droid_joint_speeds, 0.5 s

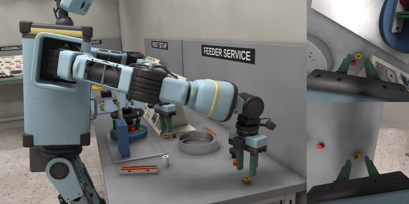R joints 83 51 -93 51 -88 73 -16, 522 -522 49, -1 0 -100, 27 -96 0, 41. L joints 87 2 -103 82 81 -76 98, 399 -56 50, -1 0 -100, -27 96 0, 41. Torso joints 516. Base. Camera 57 -1256 494, 23 94 -24, 97 -25 -6

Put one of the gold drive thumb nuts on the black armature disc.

[0.00, 0.00, 0.00, 0.00, 0.00, 0.00, 0.00, 0.63, -0.05, 0.00, -0.03, -0.05, -0.04, 0.04, -0.03, 0.63, 0.000, 0.000, 0.000, 0.000]
